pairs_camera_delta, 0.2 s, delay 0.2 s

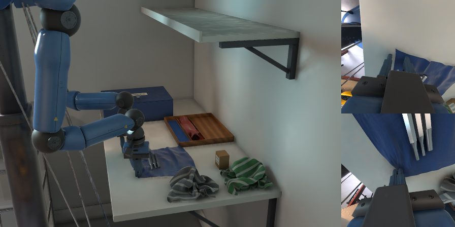R -124 229 1378, 4 94 35, 100 -3 -3, 2. L -184 155 1546, 3 94 35, 96 -12 25, 33. Base. Camera 709, -1 -94 -35

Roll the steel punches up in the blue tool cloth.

R: position x=+0 y=+3 z=+1 rotation rx=+0.1 ry=+0.0 rz=+0.1 grip=-2 | L: position x=+2 y=+3 z=+1 rotation rx=+0.0 ry=-1.0 rz=-0.4 | base forward=+0 left=+0 turn_left=+0.0
